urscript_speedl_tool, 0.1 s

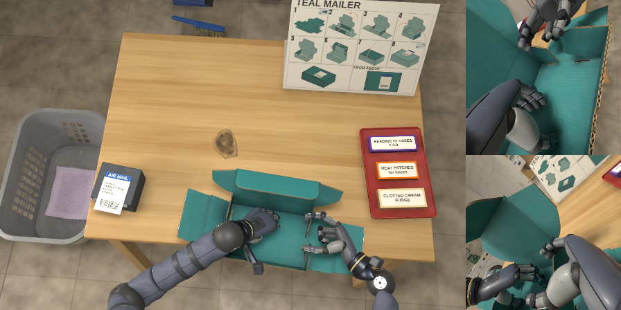R 192 1292 326, -98 10 17, 18 11 98, 71, tips 15 4 124, 24 90 126, 8 90 126, -10 40 67, -21 39 60. L 73 1366 339, -1 100 4, -82 1 -57, 53, tips 14 -12 124, 21 -79 126, 4 -81 125, -12 -82 121, -28 -84 109. Base. Camera 2124, -1 92 39, 100 1 0

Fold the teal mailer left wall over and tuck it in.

speedl(in_tool([-0.006, -0.005, -0.001, 0.00, 0.00, 0.00]), a=5) # right
rq_move(64) # right
set_thumb([0.000, 0.000, 0.000]) # right
set_index([0.000, 0.000, 0.000]) # right
set_middle([-0.015, 0.008, 0.001]) # right
set_ring([0.000, 0.000, 0.000]) # right
set_little([0.000, 0.000, 0.000]) # right
speedl(in_tool([0.000, 0.000, -0.047, 0.00, 0.00, 0.00]), a=5) # left
rq_move(115) # left
set_thumb([0.000, 0.000, 0.000]) # left
set_index([0.000, 0.000, 0.000]) # left
set_middle([0.000, 0.000, 0.000]) # left
set_ring([0.000, 0.000, 0.000]) # left
set_little([0.000, 0.000, 0.000]) # left
set_base([0.000, 0.000, 0.00])
